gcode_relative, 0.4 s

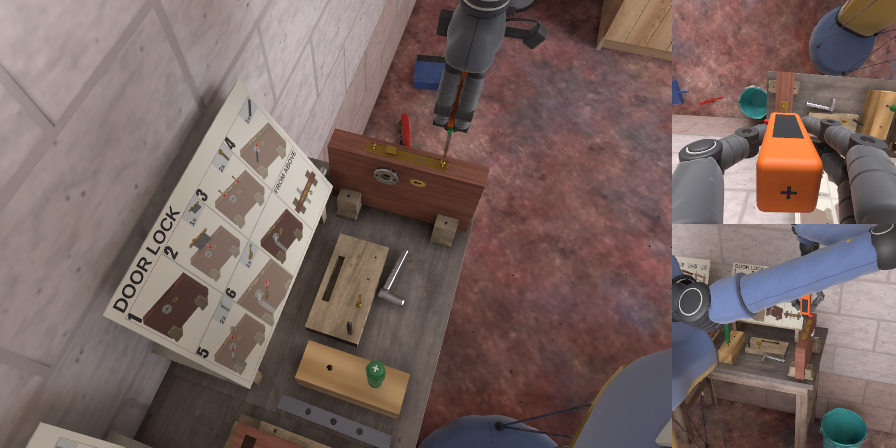R 549 -342 1171, 0 1 -100, -32 95 1, 35, tips 0 -28 176, 15 29 178, -15 30 178. Base. Camera 355 164 1769, 32 -34 -89, -79 -62 -5

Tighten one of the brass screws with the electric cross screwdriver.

G91 G1 X0.2 Y-0.2 Z-7.5 A0.3 B0.1 C0.0 S20.6
